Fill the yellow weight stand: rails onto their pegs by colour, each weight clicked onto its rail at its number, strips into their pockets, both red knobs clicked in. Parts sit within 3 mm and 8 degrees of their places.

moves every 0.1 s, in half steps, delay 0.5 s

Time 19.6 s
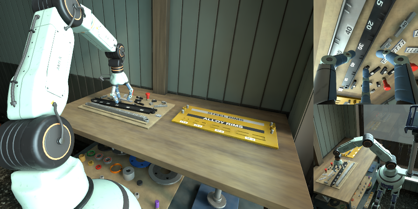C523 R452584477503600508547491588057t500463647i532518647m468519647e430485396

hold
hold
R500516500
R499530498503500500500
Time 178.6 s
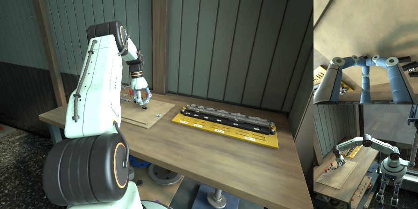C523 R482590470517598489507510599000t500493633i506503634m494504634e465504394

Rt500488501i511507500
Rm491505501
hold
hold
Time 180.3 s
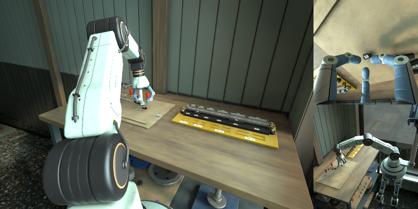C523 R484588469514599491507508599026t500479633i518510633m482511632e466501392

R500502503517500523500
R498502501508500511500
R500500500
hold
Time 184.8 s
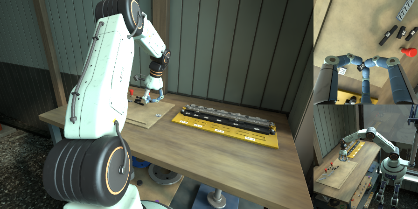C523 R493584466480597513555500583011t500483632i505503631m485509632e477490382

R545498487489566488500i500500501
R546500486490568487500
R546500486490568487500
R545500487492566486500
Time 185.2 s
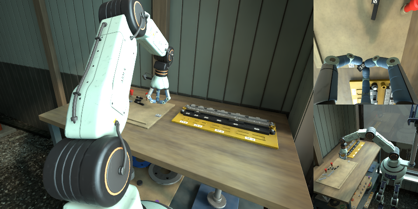C523 R502584463489599508586505551011t500483632i505503631m485509632e479491383

R545502487495566484500
R544500485497566482500
R546500486499568481500
R546500486501568482500
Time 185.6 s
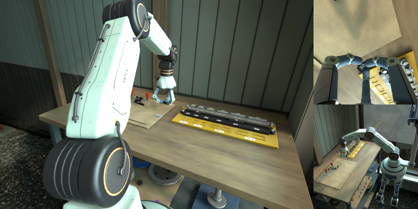C523 R514584460501600501600499495011t500483632i505503632m485510632e482492383

R545502487501566482500
R545500487503564480500
R545500487506564478500
R542502486506562478500
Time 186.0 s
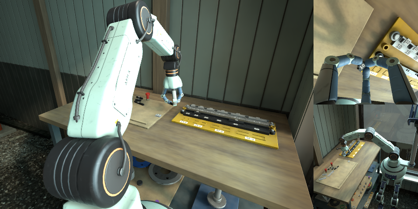C523 R523584457510599496587489453011t500483632i505503632m485510632e484494384

R540504487506556478500t500502499m502497498
R533508491507546482500
R522514493505532486500
R512514496503518490500
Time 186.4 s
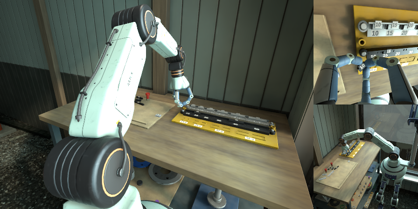C523 R535584453522597489545480413011t500483632i505503632m485510632e487496386

R504508499502506496500
hold
hold
hold
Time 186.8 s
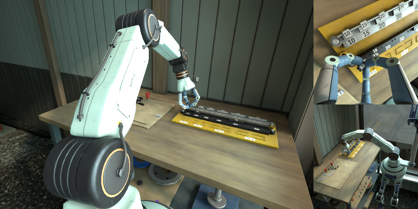C523 R543585451530594484506481402011t500483632i505503632m485509632e489498387

hold
R500500500494502492500
R500502500488506484500
R500504500486508481500
R500504500487506482500
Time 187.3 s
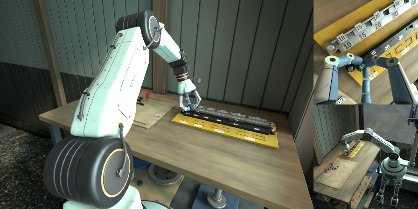C523 R544587451531593483500482402011t500483632i505503632m485509632e489499388

R500502500492502489500
hold
hold
hold
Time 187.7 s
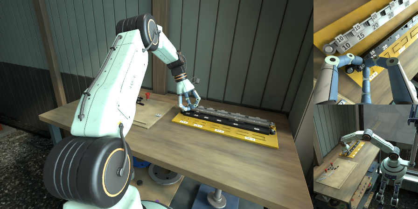C523 R545587450537591478497478402011t500483632i505503632m485509632e488501390

hold
hold
hold
R501506502500502500500
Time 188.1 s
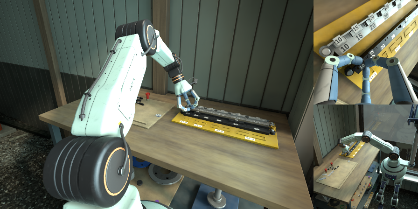C523 R545587450544586472492473404011t500483632i505503632m485509632e487504392

R502514503
R501516502
R500514500499500498500
R500508500i499499499
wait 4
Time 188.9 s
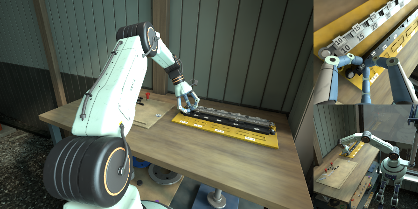C523 R545589451543586471491472404011t500483632i505503632m485509632e487506393

Rt500501500i499500500m501498499
Rt500499500i499500500m501500500
Rt500498500i502501500m498501500
Rt500496500i504502500m496502500
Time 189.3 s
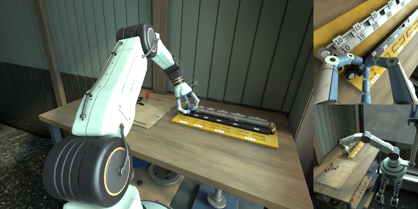C523 R545590451544585471491472404011t500483632i505503631m485509632e487506394

Rt500494500i512507501m494503500
Rt500496500i514508501m495502500
Rt500499500i510506501m499500500
hold
R500492500501500502500t500501501
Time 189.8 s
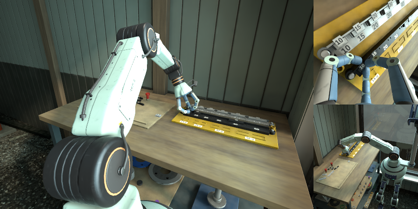C523 R545590451544585471491472404013t500481632i506503631m485510632e487506394

R500478500502500503500
R498476501508500511500t500501500
R497486502515500521500
R497496502520500530500t500505499i496498500m504498500
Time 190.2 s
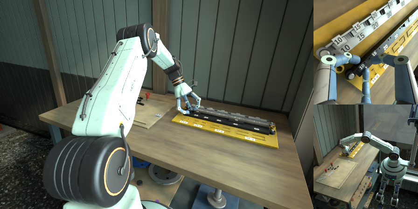C523 R545590451544585471491472404028t500477632i518511632m480512632e487506394

R497500502525502537500t500505500
R497498502526502535500i496498500m504498500
R497498502524500532500t500503500i496497500m504498500
R497498502520500527500t500503500i496497500m504497500
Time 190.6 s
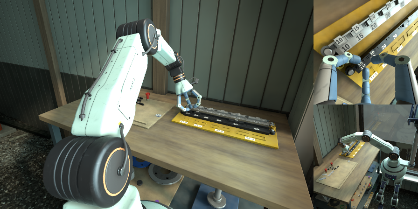C523 R545587451540588474492475404028t500478633i519511632m481511632e488504392

R497500502514500519500t500504500i496497500
R498504501508500511500t500504500i496498500m504497500
R500512500t500504500i496498500m504498500
R500518500t500504500i496498500m504498500
